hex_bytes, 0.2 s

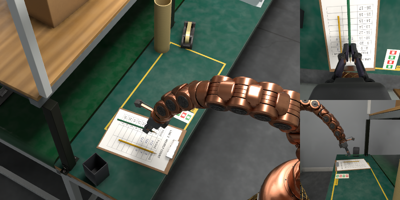R -20 1417 929, -36 92 16, 40 0 92, 6. Camera 1521, 0 80 60, 100 1 0

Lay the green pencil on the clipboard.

77D804894800800800F4E
